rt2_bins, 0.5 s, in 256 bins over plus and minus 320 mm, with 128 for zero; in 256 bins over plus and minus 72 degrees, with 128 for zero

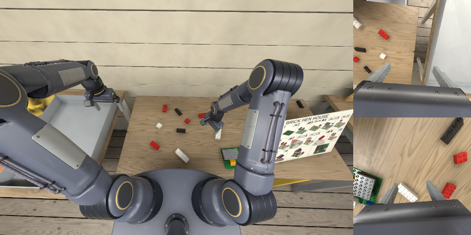R 448 -201 97, 0 -1 -100, 82 58 0, 73. L 437 344 307, 0 0 -100, 0 100 0, 110. Base. Camera 44 2 835, 55 1 -83, 2 -100 0

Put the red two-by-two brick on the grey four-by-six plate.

0 161 171 123 128 128 153 85 128 128 128 128 128 128 0 128 128 128
